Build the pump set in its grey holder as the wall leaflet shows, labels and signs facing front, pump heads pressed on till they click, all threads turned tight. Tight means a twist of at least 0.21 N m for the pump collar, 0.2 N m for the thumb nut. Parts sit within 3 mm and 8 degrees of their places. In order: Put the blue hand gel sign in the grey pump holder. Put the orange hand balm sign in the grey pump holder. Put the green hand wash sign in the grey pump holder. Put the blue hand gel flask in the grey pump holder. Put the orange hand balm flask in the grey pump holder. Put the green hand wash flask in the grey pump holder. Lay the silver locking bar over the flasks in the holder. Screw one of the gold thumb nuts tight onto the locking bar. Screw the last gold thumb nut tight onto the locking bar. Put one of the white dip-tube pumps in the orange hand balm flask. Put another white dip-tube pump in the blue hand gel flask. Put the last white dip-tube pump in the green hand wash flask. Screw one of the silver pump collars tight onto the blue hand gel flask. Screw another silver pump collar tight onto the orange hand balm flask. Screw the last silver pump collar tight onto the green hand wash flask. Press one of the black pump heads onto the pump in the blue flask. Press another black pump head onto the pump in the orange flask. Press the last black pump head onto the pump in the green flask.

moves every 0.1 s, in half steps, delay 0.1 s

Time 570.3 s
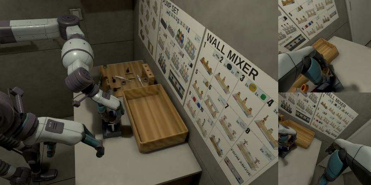C544 R452626315501600501599499512119t521486652i530630654m506630654e366636237 L468672379499600498401499487023t521463654i534419655m509420655e404607487

L498500494506402500500t501493500i499502500m500502500e535488395
L501500497506482500500t501496498i500502499m500501499e512462471
L501498502504564499500t501493498i499504499m500504498
L499498507499606498500t502490497i499507498m500508497
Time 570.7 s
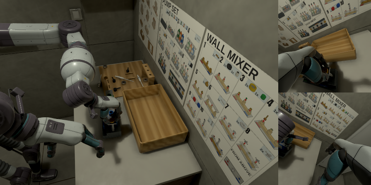C544 R452626314501600501599499512119t521486652i530630654m506630654e366636237 L468672378500600499423499437020t521460654i534420655m509419655e410605471

L499496507497614499500t501489497i499505499m500507498
L501496504497610499500
L501496502496604500500t498490497e459494586
L503496501495592498500
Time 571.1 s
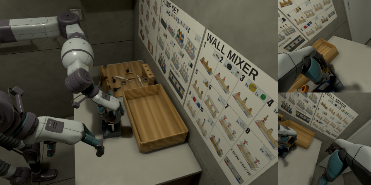C544 R452626315501600501599499512119t521486652i530630654m506630654e366636237 L468672378500600502401499517018t523460653i533422654m509421655e401603494

L503494503495580498500e475488545
L503496503494572500500
L503494501496534501500t500495499i500502500m500502499e491508515
L502498499496478501500t501500500i500500499m500500499
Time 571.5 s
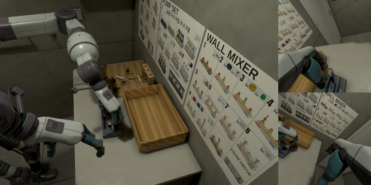C544 R452626315501600501599499512119t521486652i530630654m506630654e366636237 L467672379500600501423499563018t522460653i533422655m509421655e398601500

L502498499498438501500t500501500i500499500m500499500
L499498498500418500500m500499500
L499500498503406501500t500500499i500499500
L499504496503398501500t500501500i500498500m500498500e538508424
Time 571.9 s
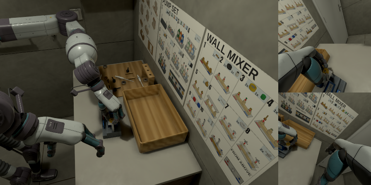C544 R452626315501600501599499512119t521486652i530630654m506630654e366636237 L468671379499600499404500528021t522462653i534420655m509420655e401605494

L500504496504390500500t500504500i499496500m500496500
L501502497506386500500t499498500i500499500m500503500e544514390
L500500496506384500500t499495500m500505500e540512380
L500498496506418500500t499495500i501500500e530482408
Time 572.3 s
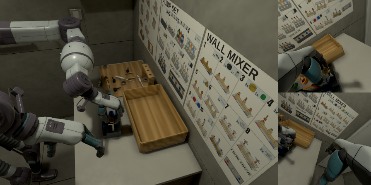C544 R452626315501600501599499512119t521486652i530630654m506630654e366636237 L468671379500600498412499453024t522463653i533418655m509419655e409608475

L499500498504500500500t501501500m500506500e506462489
L501500502502576499500t502497499i500502500m500503499e481476566
L498500505500610500500t502492498i499504499m499506497
L497500503497614499500t501486497i499506499m499505497e458494605
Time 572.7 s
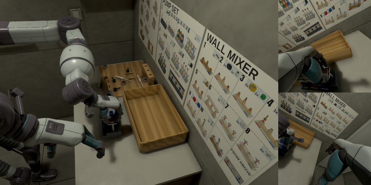C544 R452626314501600501599499512119t521486652i530630654m506630654e366636237 L468672378500600500407500463021t522462653i534419655m509422655e407604482

L501498502497608499500t499488497
L502496499496602500500i500505499m500506498e461490580
L502496499494590500500
L503496501494580500500i499504499e478492541
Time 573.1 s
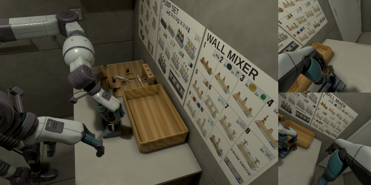C544 R452626315501600501599499512119t521486652i530630654m506630654e366636237 L468672379500600502407499537018t522460653i534421654m509422655e400601497

L503496501496570500500t499491497i499502499m500506498
L502496499496524500500t500496499i500501500m500502499e492510512
L501498497496468501500t500501500i501500500m500499500
L499500498498432501500i500499500
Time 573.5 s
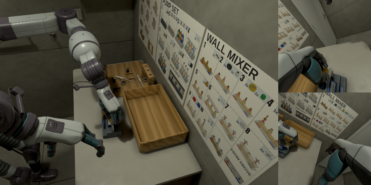C544 R452626315501600501599499512119t521486652i530630654m506630654e366636237 L468672379500600500423500563019t522461653i534421654m509422655e398602500

L499500496500414500500t500501500m500499500
L499502496503404501500i500498500
L500502496504396500500t501502500i500497500m500498500e541508419
L500502496504390500500t501503500i500496500m500496499
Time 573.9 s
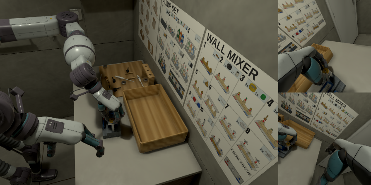C544 R452626315501600501599499512119t521486652i530630654m506630654e366636237 L468671379499600499400499507022t521462653i534420654m509420655e403605490

L500502496504384500500t500496500i500503500m500505499e543514388
L500502496505382502500e539506378
L501498497506432500500m500505500e524476421
L499498498506520498500t500500499i500505500m500499499
